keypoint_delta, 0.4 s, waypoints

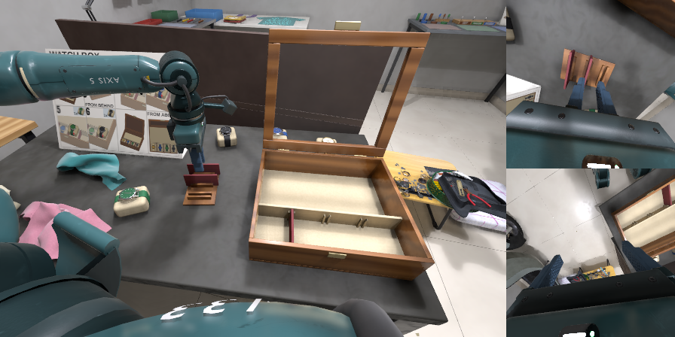R 411 74 118, 0 100 0, -91 0 43, 110. L -130 342 389, 0 100 0, 7 0 -100, 22. Base. Head 25 43. Camera 438, 0 68 73, 100 0 0

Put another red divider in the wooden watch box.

L492557506495500502500500502 B500500500
